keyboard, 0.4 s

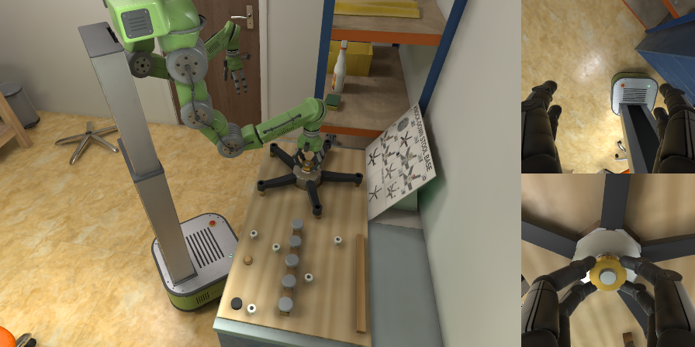R 168 898 978, 0 100 0, 91 0 -41, 28, tips 19 -22 145, 18 22 145, -18 22 145, -18 -22 145. L -142 828 1491, 0 100 0, 48 0 -88, 126, tips 18 74 147, 18 -74 147, -18 -74 147, -18 74 147. Base. Camera 991, -1 70 72, 100 2 0

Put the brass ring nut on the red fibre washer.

R> f1 e10 x15 thumb 1 -16 8 index -2 22 14 middle -2 23 15 ring -2 -22 14
